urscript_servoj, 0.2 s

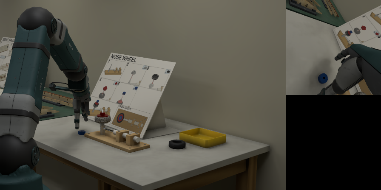R joints -43 22 100 21 0, 486 417 894, 0 0 -100, 73 68 0, 69, tips 15 -10 124, 15 104 124, 7 44 74. Torso joints 477. Base. Camera -364 -1057 1314, 60 78 -18, 80 -61 2
servoj([-0.7487, 0.3859, 1.7492, 0.3602, -0.0029])
rq_move(73)
set_thumb([0.015, -0.010, 0.124])
set_index([0.015, 0.104, 0.124])
set_middle([0.007, 0.044, 0.074])
set_torso([0.477])
set_base([0.000, 0.000, 0.0000])

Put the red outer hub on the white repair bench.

rq_move(66)
set_thumb([0.015, -0.012, 0.123])
set_index([0.015, 0.105, 0.123])
set_middle([0.007, 0.043, 0.073])
set_base([0.000, 0.000, -0.0004])
